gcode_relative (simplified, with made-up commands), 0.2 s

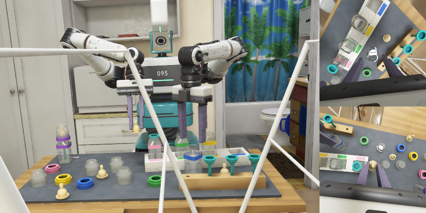R 493 -88 1027, 35 1 -94, 5 -100 0, 25. L 577 105 1005, 0 0 -100, 68 73 0, 67. Base. Camera 1524 50 1285, -98 -5 -18, -4 100 -5

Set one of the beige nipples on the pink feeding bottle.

T1 G91 G1 X-24.0 Y33.6 Z12.9 A-0.1 B0.1 C-1.6 S23.6
T2 G91 G1 X-0.1 Y0.5 Z-0.2
